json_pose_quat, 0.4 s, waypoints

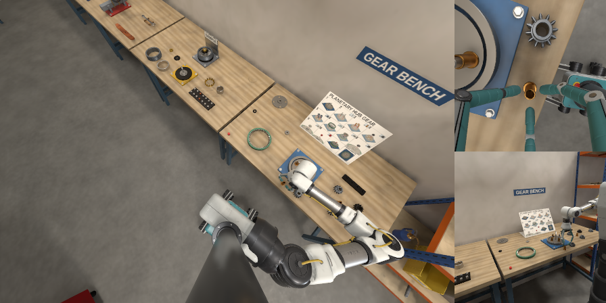R 406 -142 59, 0 0 -100, -94 34 0, 34, tips 0 -24 199, 21 11 199, -20 12 199. Base. Camera 21 25 1123, 29 22 -93, 60 -80 0
{"arm": {"position": [0.406, -0.142, 0.059], "rotation": [0.000, 0.574, -0.819, 0.000], "gripper": 0.034, "thumb": [0.000, -0.024, 0.199], "index": [0.021, 0.011, 0.199], "middle": [-0.020, 0.012, 0.199]}, "base": [0.000, 0.000, 0.000]}

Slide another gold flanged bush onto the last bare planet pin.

{"arm": {"position": [0.405, -0.139, 0.033], "gripper": 0.026, "thumb": [0.000, -0.020, 0.199], "index": [0.016, 0.009, 0.199], "middle": [-0.017, 0.010, 0.199]}}
